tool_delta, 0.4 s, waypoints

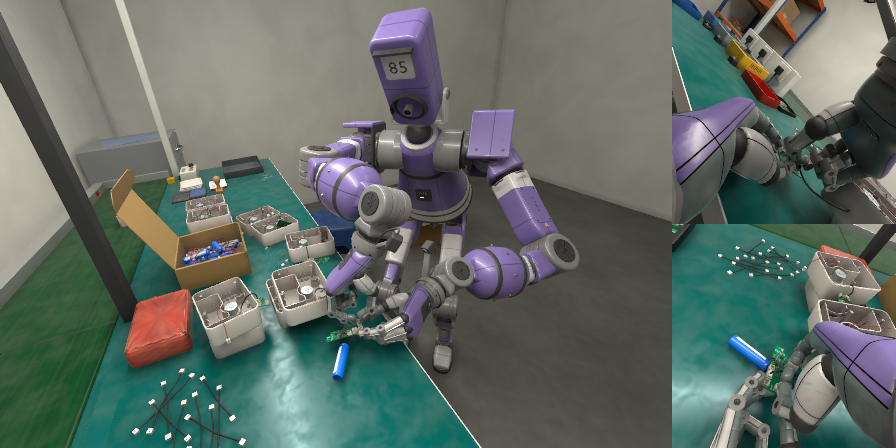R 0 435 457, 21 96 -17, -98 21 0, 0, tips 18 38 106, 19 54 108, 6 43 67, -10 42 60. L 9 437 458, -99 17 0, 1 7 100, 8, tips 14 -43 123, 15 -77 126, 4 -55 124, -10 -40 66. Camera 479, -4 45 89, 100 9 0

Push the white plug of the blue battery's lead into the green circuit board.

R501500502499506503501t500503499i500497499m500500500r500500500 L500500500500500500492t499496498i500505500m500500500r500500499
